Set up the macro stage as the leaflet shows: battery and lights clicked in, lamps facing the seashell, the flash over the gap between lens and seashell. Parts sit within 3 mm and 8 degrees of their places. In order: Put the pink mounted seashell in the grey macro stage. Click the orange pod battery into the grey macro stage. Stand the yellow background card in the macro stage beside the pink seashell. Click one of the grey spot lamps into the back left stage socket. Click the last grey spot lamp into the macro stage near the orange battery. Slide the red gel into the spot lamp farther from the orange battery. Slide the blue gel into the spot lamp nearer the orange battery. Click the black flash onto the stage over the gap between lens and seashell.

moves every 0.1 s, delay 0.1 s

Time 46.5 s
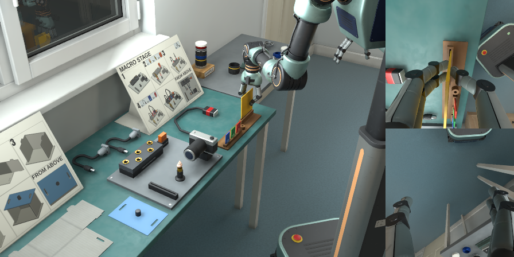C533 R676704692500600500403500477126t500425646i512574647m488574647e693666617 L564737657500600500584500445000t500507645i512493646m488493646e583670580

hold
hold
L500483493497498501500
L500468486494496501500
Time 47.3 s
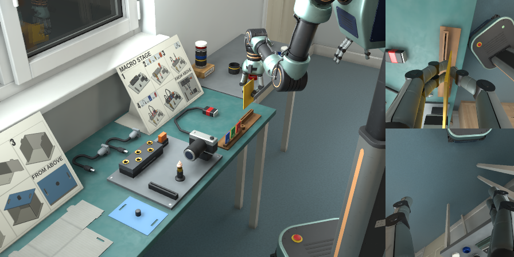C533 R676704692500600500403500477126t500425646i512574647m488574647e693666617 L564723651497599490587497450000t500507645i512493646m488493646e583670579

hold
L500499499
hold
B500505502
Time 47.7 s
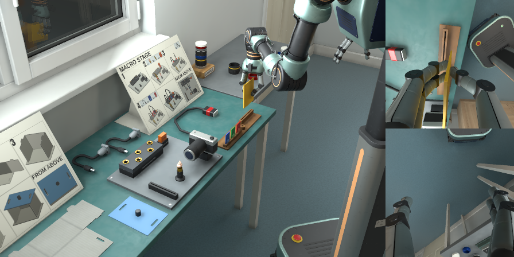C533 R676704692500600500403500477126t500425646i512574647m488574647e693666617 L564723651498599489587496451000t500507645i512493646m488493646e583670580

B501513505
B502524509
B503533514
B504542518
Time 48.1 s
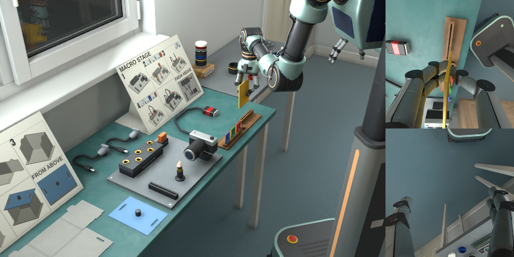C533 R668704692500600500403499475126t500425646i512574647m488574647e687666617 L556722648497599489588497452000t500507645i512493646m488493646e578670578

B504548520
B505556523
Lt500476486m500519490 B505561526
B505563527
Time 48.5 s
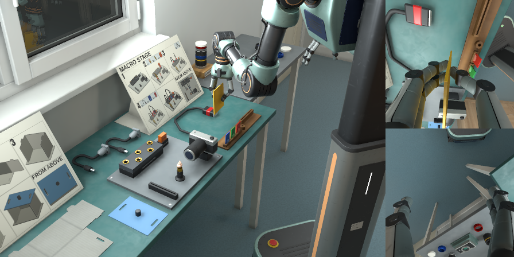C533 R637704689500600500405500469126t500425646i512574647m488574647e663666616 L528723638498599489591497458000t500507645i512493646m488493646e556670570

B504566528
B505568529
B505569529
B505567528
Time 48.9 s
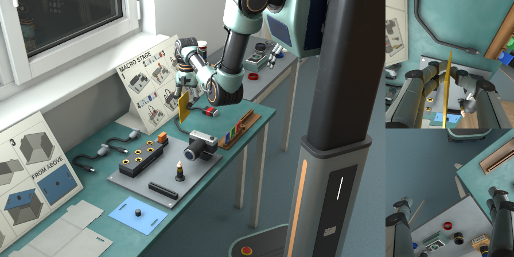C533 R597704682500600500408500461126t500425646i512574647m488574647e631666611 L493723621500599489594496466000t500507645i512493646m488493646e528670556

B505565528
B505561526
B504555523
B503548520
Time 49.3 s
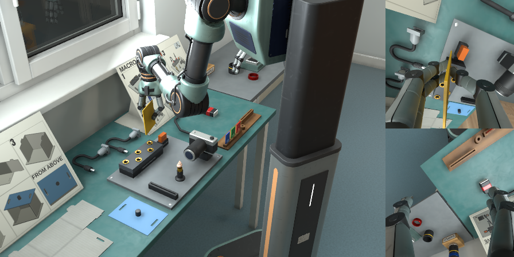C533 R560704672500600500411500454126t500425646i512574647m488574647e599666604 L461723603501599489596496474000t500507645i512493646m488493646e501670541

B503540517
B503532514
B502523510
B501513506
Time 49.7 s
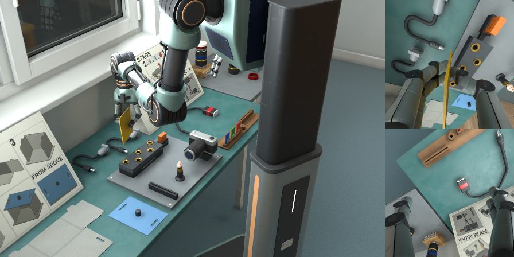C533 R539704664500600500414500449126t500425646i512574647m488574647e579666598 L443723591501599489598496479000t500507645i512493646m488493646e485670530

hold
hold
L509501488501492499500 B500500500
L513505475502484498500
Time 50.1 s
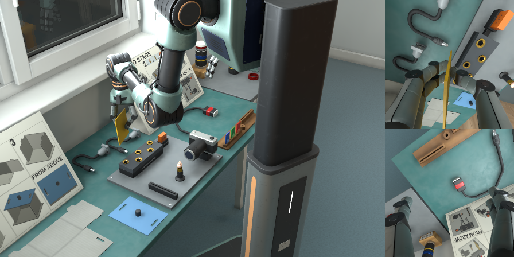C533 R537704664500600500414500449126t500425646i512574647m488574647e575666597 L442723589502599489598496481000t500507645i512493646m488493646e482670528

L515507465504479496500
L517506463505478496500
L520505460505477495500
L521504461506477495500
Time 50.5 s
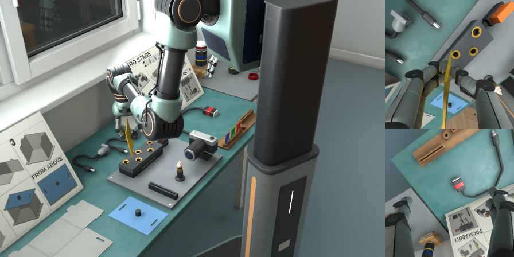C533 R536704663500600500414500449126t500425646i512574647m488574647e575666597 L449726574509600496599491512000t500507645i512493646m488493646e482669510

L521504462505477495500
L521504461504477495500
L520504461504477494500
L521504461504476493500
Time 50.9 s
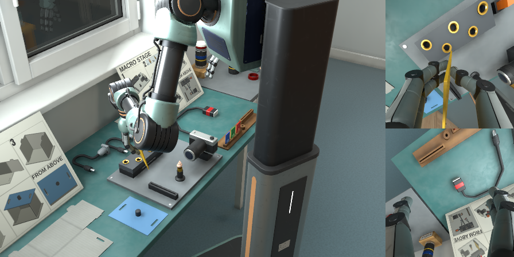C533 R536704663500600500414500449126t500425646i512574647m488574647e575666597 L459728556517598509586481547000t500507645i512493646m488493646e478657477

L521505462503477493500
L521507463502477493500
L520508465501477492500
L519510469500479492500
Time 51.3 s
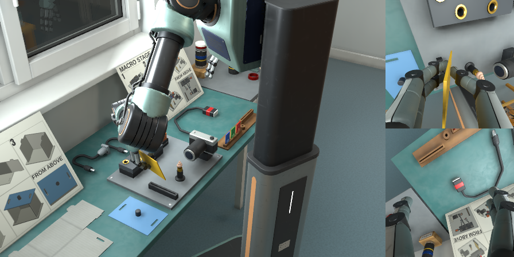C533 R536704663500600500414500449126t500425646i512574647m488574647e575666597 L466731542522596518566472570000t500507645i512493646m488493646e474644463

L513514479499486494500
L507517489499493497500
L504511496500497499500
L502503499
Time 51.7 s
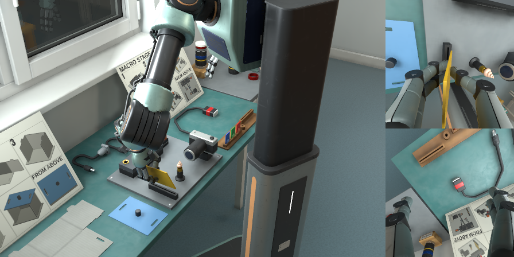C533 R536704663500600500414500449126t500425646i512574647m488574647e575666597 L471737534525594522549468581000t500507645i512493646m488493646e476638458

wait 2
L501499500
hold
L501502500499500501500t500477487m500520489
L500504501
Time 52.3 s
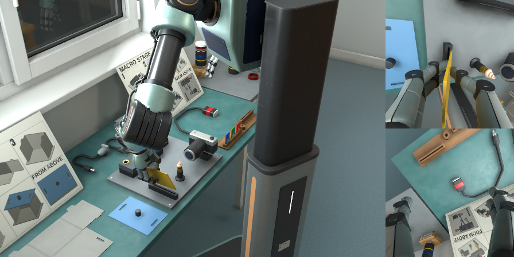C533 R536704663500600500414500449126t500425646i512574647m488574647e575666597 L471737534525594522549468581000t500507645i512493646m488493646e477639458

L500504500499501501500
L499502498
L500501498
L500501498
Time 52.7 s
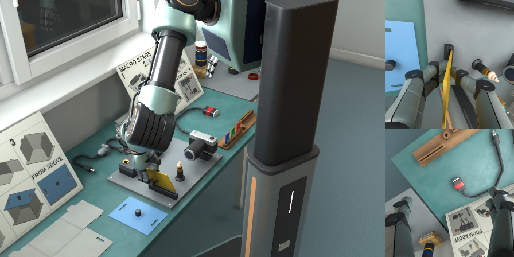C533 R536704663500600500414500449126t500425646i512574647m488574647e575666597 L471739534524595520550470581000t500507645i512493646m488493646e479641459

L500500498
L500499498
L501499500496500502500
L503499503492500505500
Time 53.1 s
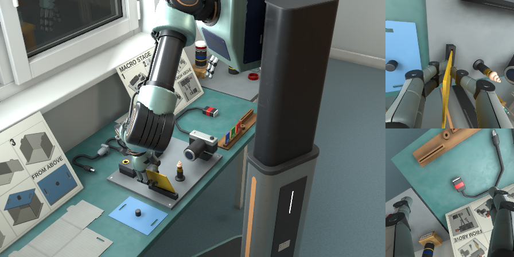C533 R536704663500600500414500449126t500425646i512574647m488574647e575666597 L470740533524595520550470581000t500507645i512493646m488493646e478640459

L504499506489501508500
L505499507487502509500
L504499508486501510500
L504500508487501510500
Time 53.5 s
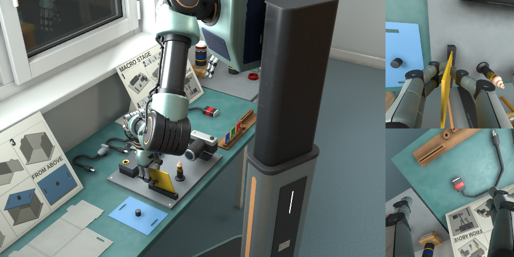C533 R536704663500600500414500449126t500425646i512574647m488574647e575666597 L471740535515599506553487584000t500507645i512493646m488493646e490649465

L504501506491501509500
L504501504495500508500
L503501501498500506500
L503502499501500505500
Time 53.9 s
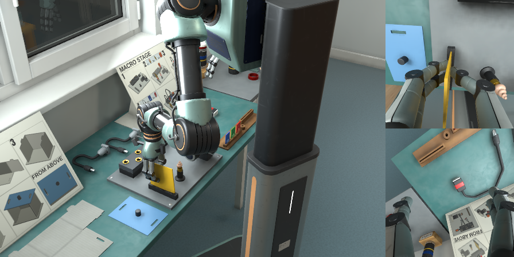C533 R536704663500600500414500449126t500425646i512574647m488574647e575666597 L472740538501600492554506584000t500507645i512493646m488493646e506657475

hold
hold
hold
hold
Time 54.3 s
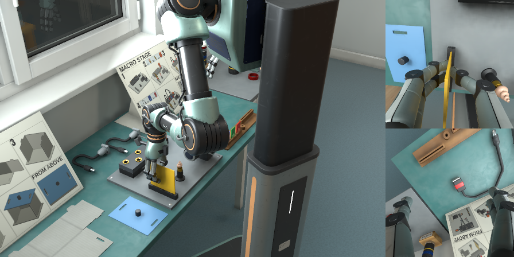C533 R536704663500600500414500449126t500425646i512574647m488574647e575666597 L473741537497600492554508584000t500507645i512493646m488493646e510656476

hold
L501503500
L501506500
L501507499
L501506499
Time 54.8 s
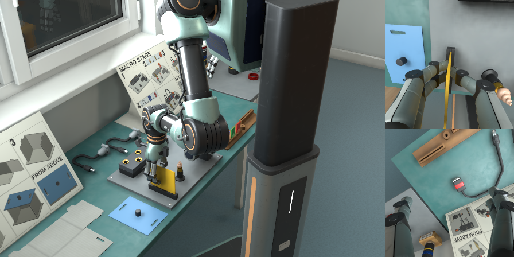C533 R536704663500600500414500449126t500425646i512574647m488574647e575666597 L473743537497600492554508584000t500507645i512493646m488493646e510657476

hold
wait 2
Lt500488494i500510495m500510495
Lt500499500i500501500m500501500
Lt500502500i500499500m500499500
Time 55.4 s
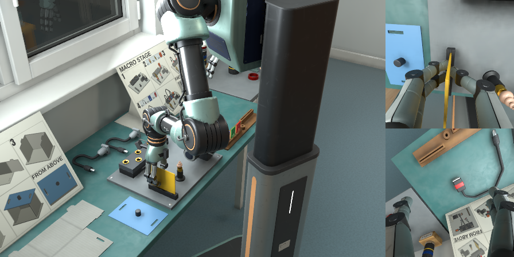C533 R536704663500600500414500449126t500425646i512574647m488574647e575666597 L473744537497600492554508584000t500507645i512493646m488493646e510657477

Lt500503500i500498500m500498500
Lt500503499i500497499m500497499
Lt500508500i500492500m500492500
Lt500514500i500486500m500486500
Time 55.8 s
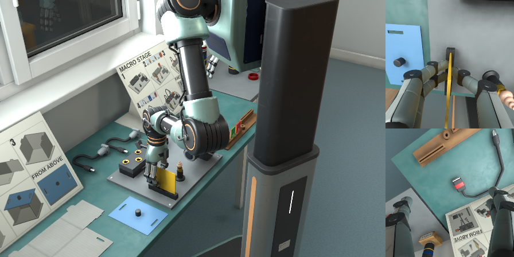C533 R536704663500600500414500449126t500425646i512574647m488574647e575666597 L473744537497600492554508584003t500510645i512490647m488490646e510657477

Li500488500m500489500
Lm500493500
hold
hold
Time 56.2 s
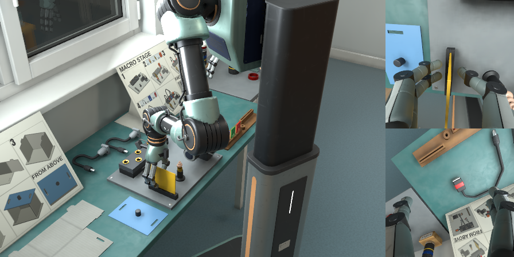C533 R536704663500600500414500449126t500425646i512574647m488574647e575666597 L473744537497600492554508584028t500523645i512478646m488478646e510657477

hold
L501494499
L501483499
L501475500
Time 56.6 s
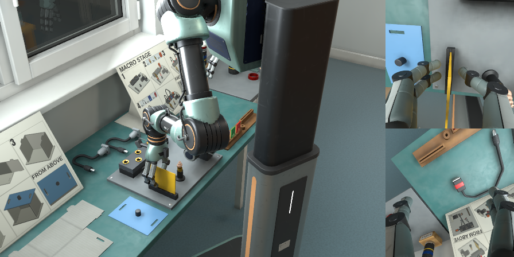C533 R536704663500600500414500449126t500425646i512574647m488574647e575666597 L473742537497600492554508584030t500524645i512477646m488478646e510657476

L501473500
L501473499
L501472499
L493475504500500501500
